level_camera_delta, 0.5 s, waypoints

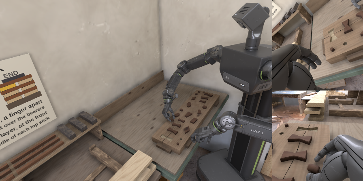R 170 764 930, 38 77 -51, -80 0 -60, 15, tips 12 20 104, 13 59 105, 5 37 62, -8 34 55, -18 33 50. L 265 682 628, -4 100 2, 94 5 -33, 50, tips 13 -8 104, 20 -70 105, 6 -71 106, -8 -34 55, -18 -33 50. Base. Camera 837, -5 47 88, 99 11 0

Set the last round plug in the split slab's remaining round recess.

R500504500500500500495t500504500i500496500m500500501r500500500l500499500 L500500500500500500501t499499500i500500500m500501500r500500500l500500500 B500500500
